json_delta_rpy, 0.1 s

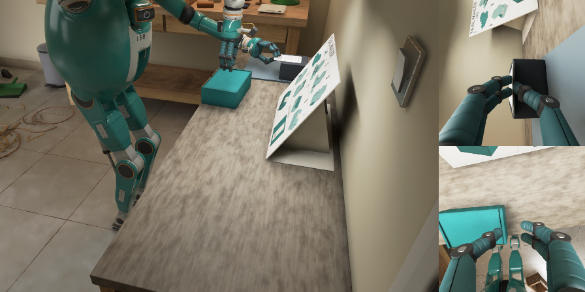R 510 -147 981, -1 1 -100, -11 -99 -1, 30, tips 0 -24 145, 12 23 147, -12 23 147. L 631 247 887, 86 -50 -8, -7 5 -100, 0, tips 0 7 145, 12 -6 147, -12 -5 146. Base. Camera 721 -1191 1383, -18 80 -57, 97 24 2

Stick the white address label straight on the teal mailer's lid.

{"right": {"grip": 0.23}, "left": {"thumb": {"thumb_x": 0.0, "thumb_y": -0.9, "thumb_z": 0.0}}}
